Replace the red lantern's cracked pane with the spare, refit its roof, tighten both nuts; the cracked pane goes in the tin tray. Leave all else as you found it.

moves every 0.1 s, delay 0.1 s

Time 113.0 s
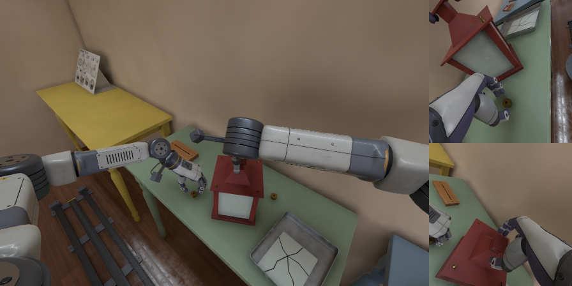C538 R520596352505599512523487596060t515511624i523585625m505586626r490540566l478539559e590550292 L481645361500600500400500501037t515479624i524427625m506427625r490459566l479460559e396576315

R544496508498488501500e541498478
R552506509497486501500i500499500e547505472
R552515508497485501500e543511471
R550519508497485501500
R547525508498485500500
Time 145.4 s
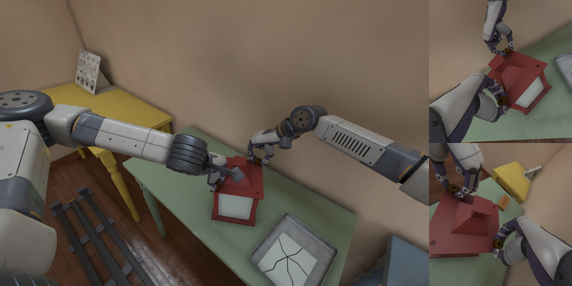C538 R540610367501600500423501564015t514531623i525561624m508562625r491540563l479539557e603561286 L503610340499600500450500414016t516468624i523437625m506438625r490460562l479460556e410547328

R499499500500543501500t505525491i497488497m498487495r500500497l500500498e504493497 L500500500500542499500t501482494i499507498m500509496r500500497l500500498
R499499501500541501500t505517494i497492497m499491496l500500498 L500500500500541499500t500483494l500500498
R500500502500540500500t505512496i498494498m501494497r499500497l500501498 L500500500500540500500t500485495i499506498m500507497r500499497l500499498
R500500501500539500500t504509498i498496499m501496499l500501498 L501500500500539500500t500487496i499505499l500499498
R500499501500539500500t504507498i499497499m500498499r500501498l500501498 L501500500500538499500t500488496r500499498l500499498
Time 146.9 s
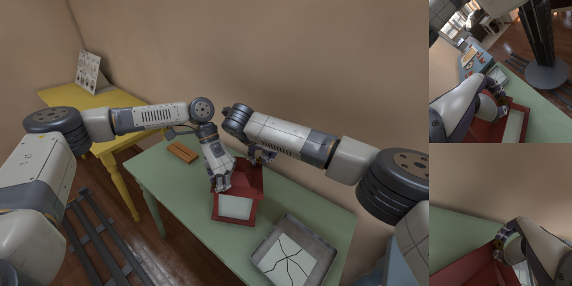C538 R539610366500600500591500541016t514530624i523562625m506561625r490543556l478542551e575557297 L503610341500600499444501583016t515469624i524438624m505439625r489457556l478458551e418557332

Rt506518494
R500500501500498500500t503509498i499496499m500496499 L500500499501498501500t500489497i499503499m500505498
R500500501500494500500t499500500i499500500m500500501 L500500499501494500500t500499500i500500499m500500501
R501499501499481500500t500498500i500503500m500502500 L500500500501481500500t500502500i500498500m500498500
R501500501499463500500t500496500i500505500m500504500e535494490 L499500500500461500500t500503500i500495500m500496500e469494485
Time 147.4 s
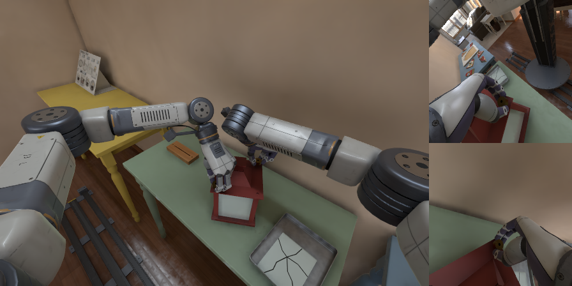C538 R539610367500600501589499546018t513529624i523562625m505561626r490543556l478542551e576557297 L503610341500600500440500580018t515471625i524438624m505438625r489457556l478458551e417557332

R500500501499450500500t501497500m500504499 L499500500500449500500t501503499m500496499
R501500499499447500500 L499500500500446500500m500497500
R501500498499449501500t500499500m500502500e541499481 L500499500501449500500t500502500i500501500m500497500e472486481
R501501499499453501500t501500500i500501500m500503500r500499502l500499501 L501499500501454499500i500501500r500501502l500501501
R501501500500457501500i500502500m501503500r500498506l501498505 L501499500500457499500i500500501r501503503l501503503
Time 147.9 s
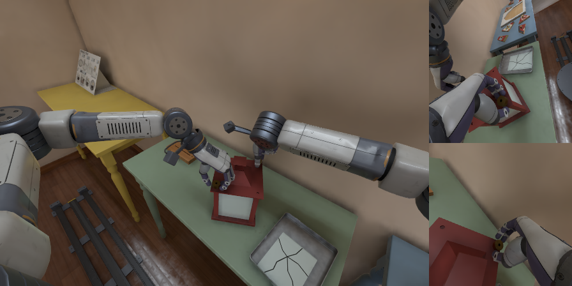C538 R539610367500600500527500596026t514525624i524567625m505566625r490543556l478542551e595555290 L503610341499600500400499510026t515474624i524434624m505433625r489457556l478458551e403553324

R500500500500459500500r500499505l500499504e522503486 L500500500500459500500i500498501m501499501r500501505l500501503e494488495
R500501500500460500500r500499503l501498504e517498490 L499500500500460500500r500503505l501501505
R501500500500461501500r500498504l501498503 L500500500500461500500m501499500r500501507l501501504
R501500500500461501500l501499503 L500501500500460500500i500499500m500499500r500501505l500500503e510499508
R501500501500459501500 L501499501500458499500l500500502
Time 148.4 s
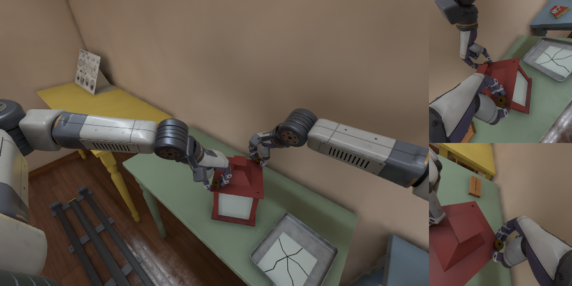C538 R539609367500600500460500592028t515525624i524568625m506569625r490540563l479538557e605555284 L503609341499600500417499445028t515475624i524432625m506432625r490460564l479461557e400548322

R501500501500457500500r500500502 L501499501500456499500l500500502
R500501500500455500500l500500501 L501500501500455500500r500500501e535498521
R499500500500453500500l500500501e476512514 L501500501500453500500
R499500500500452500500r500501501l500500501 L500500501500453501500
R500499500500453500500 L500500500500454501500
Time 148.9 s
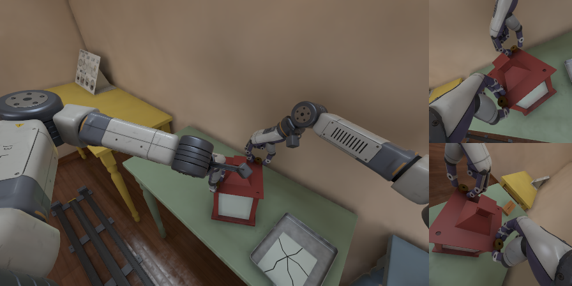C538 R539610367500600500408500539028t515525624i524569625m506569625r490540565l479539559e601563287 L503609341501600500478500402029t515475624i524432625m506431625r490460566l478461559e413548330

R500501500500455500500 L500501500500455501500e547501517
R500501500500466500500 L500501500500465501500e537496511
R499500500500482500500 L500500500500481501500
hold
hold
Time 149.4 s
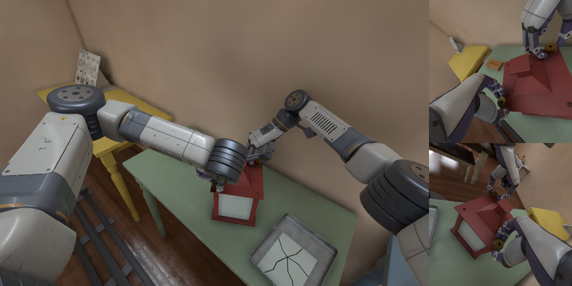C538 R539610366499600499401499484028t515525624i524569625m506569625r490540566l479539559e580562295 L503610341500600500533500406029t515475624i524432625m506431625r490460566l478461559e432547336

hold
R501500500t500504500i500496500m500496500 L500500499500501500500t500495500i500505500m500505500
hold
R501500500500501500500t500504500i500496500m500496500 L500500499500501500500i500505500m500505500
R500500500500503500500t500501500i500499500m500499500 L500500500500503500500t500497499i500502499m500502499
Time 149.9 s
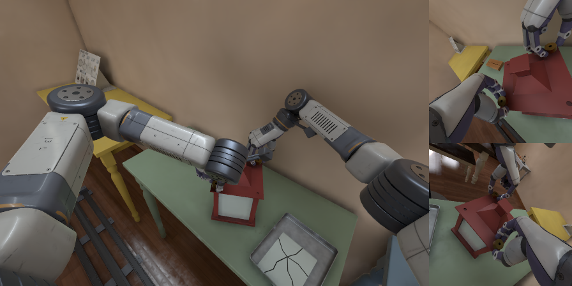C538 R539610366500600500401500485022t515528624i524565625m506565625r490540566l479539559e580562296 L503610340500600500532500405021t515472624i524436625m506435625r490460566l478461559e432547337

R500500500500511500500t501513496i499494498m500494498r500500499l500500499 L500500500500511500500t501484495i499507498m500507497r500499498l501500499
R500500500500521500500t503530488i498485495m499486494r500500497l500501498 L500500500500521500500t502474490i498512495m499511494r500500497l501500497
R501500500501536500500t505539481i497480492m499482491l501500497e548502480 L500500500500536500500t502473489i498512496m499511495e463496488
R500499500501547500500r500500497l501501497 L500500501500547500500t503470487i498514495m499513494r500500497
R500499500500550500500t506537481i497479492m499482492r500500497 L499499500500550500500t503467485i498515495m500514494r500500497l501499498
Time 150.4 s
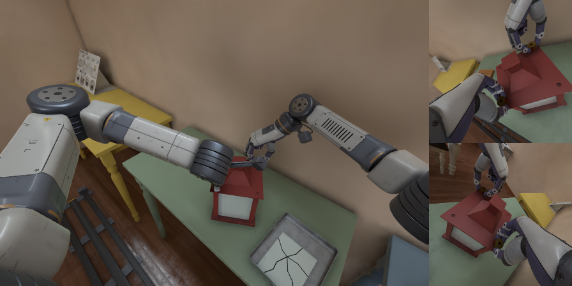C538 R539610367501600500402501521015t514533623i524563625m506562624r490540563l479539557e591564291 L503610340500600500497500400016t516469623i524438624m505438624r490460563l479461556e424547334

R499499500500548501500r500500497l501501498 L499499501500548499500t504465483i497516494m500515493l501499498e452501476
R500499501500545500500t506533485i497481493m500485493r500500497l500500498e520476488 L500500501500545499500t503466484i497518493m500517492r500500497l500500498
R500499500501543500500t505528488i497486495m501489495r500500497l500500498 L500500501500543499500t502469487i497515495m500515494l500500498
R500500501500542500500t504520493i498489497m501492497l500500498e503490498 L500500501500542500500t501475490i498513496m500512495r500499497l500500498e479495485
R500500501500541501500t502513496i499493498m499496498r500501497l500501498 L500500500500541500500t500478492i498510497m500510496l500499498
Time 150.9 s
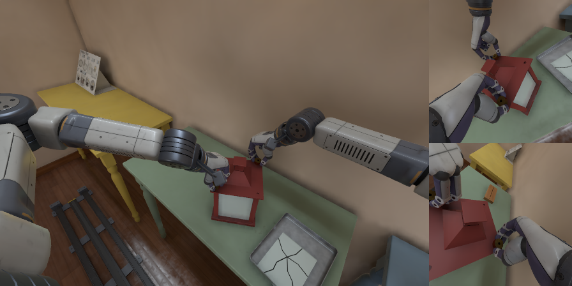C538 R540610366501600500445500584015t515532623i524563625m507561624r490540559l479540554e606556284 L503610340500600500427500432015t516468624i523438625m506438624r490460559l479460553e404547324

R500500501500540501500t502508498i499495499m499498499l500501498 L500500500499540500500t500483494i499508497m500508497r500499498l500499498
R500500501500539500500t502506498i499497499m500499499 L500500501499538499500t500487496i499506498m500506498r500499498
R500500501500540500500t502506499r499501499l500501499 L500500501500539499500t500489497i500505499m500505499l500499499
R500500501500540500500t502510497i499495498m500497499r499502499 L501500501501539500500t500488497m500505498r499499499e505515506
R500500501500541499500t503518495i498492498m499494498r499502500 L501500500500541500500t500485495i499507498m500507497r499499499e511524510
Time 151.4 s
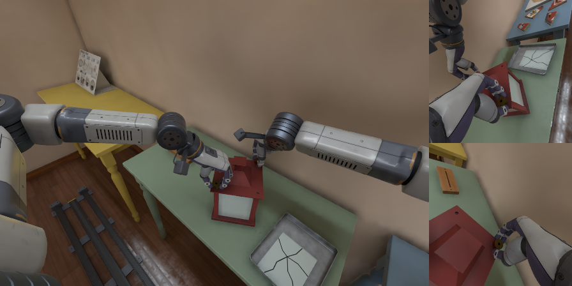C538 R539610366499600500510500600018t515530624i524563625m506562624r490541557l478541551e602554287 L503610341500600500400500492017t515469624i524438625m506437625r490458556l478459551e400546322

R500500501499546499500t504525491i498488496m499490496 L500501500500546500500t500484495r499498499e518527514
R501500502499552500500t504526490i498488496 L500501500500551500500i499505498
R501500502500556500500t504525491i498487496m500491496r500500499 L501501500500555500500i499506498
R501500501500553499500t504523492i498489497m500492497 L501500500499553500500t501482494i499507498m499508497
R501500501499535499500t505521493i499491497m500494498e464502510 L501500500499535500500t501480493i499508497e529503514
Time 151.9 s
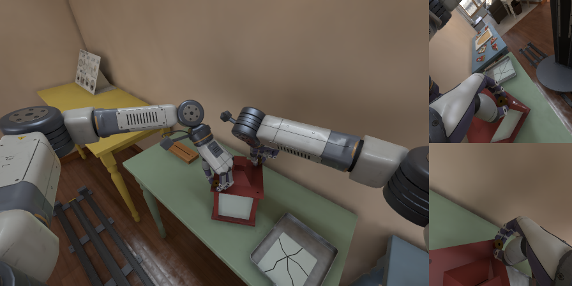C538 R539610367499600501580500560015t513530624i523561625m506561624r490543556l478542551e584554295 L503610341500600500427500568017t515470624i524439625m506438625r489457556l478458551e411555329

R501500500499516500500t505518495i499493498m500495499 L501500500500516500500t501479493m499509497
Rt506513497i499495499m500497499
Rt505510498i499497499m500498499
R501500501t504507498i499497499m500499499 Lt501480493i498507498m500508497
R501500501499498500500t502504499i500498499 L501500500500497501500t500490497i499504499m500504498
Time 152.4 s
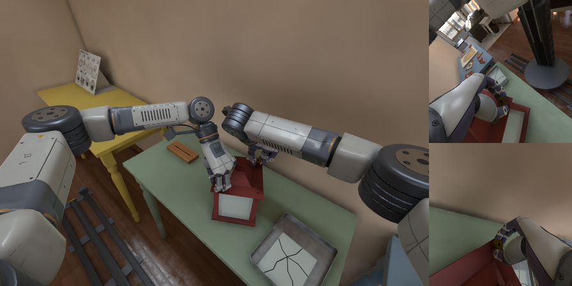C538 R539610366500600501591500541017t514530624i523562625m506561625r490543556l478542551e576555297 L503610341501600500444501583016t515470624i524439624m505438625r489457556l478458551e418557332

R501500501499495500500t500501500i500499500m500499500 L501500500500494501500t499500500i501500500m500501500
R501500501499482500500t500499500i500502500m500502500 L501500500501481501500t500502500i501498500m500498500
R501501500499462500500t500497499i500504500m500504500 L500501500501462501500t500504500i500496500m500496500e470493486
R501501499499450500500t500496499i500507500m500507500r500499502l500499501 L500501500501449500500i500496500m500496500
R501500498499447500500t501496499i500505500r500497503l500499503e547496481 L500500500500447499500
